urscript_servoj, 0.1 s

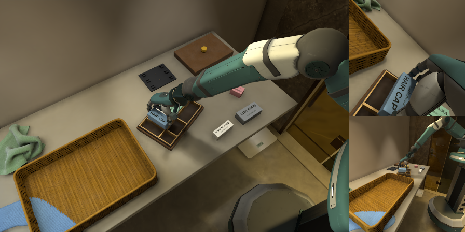R joints -2 54 86 2 14, 732 50 909, 3 15 -99, 99 -16 0, 58, tips 15 -3 124, 15 96 125, 6 44 67. Torso joints 706. Base. Camera 433 478 1704, 26 -48 -84, -88 -48 0
servoj([-0.0396, 0.9387, 1.5055, 0.0350, 0.2501])
rq_move(100)
set_thumb([0.015, -0.003, 0.124])
set_index([0.015, 0.096, 0.125])
set_middle([0.006, 0.044, 0.067])
set_torso([0.706])
set_base([0.000, 0.000, 0.0000])

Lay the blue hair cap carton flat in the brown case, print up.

servoj([-0.0735, 1.0013, 1.4128, 0.0629, 0.2349])
rq_move(140)
set_thumb([0.015, 0.003, 0.125])
set_index([0.015, 0.091, 0.126])
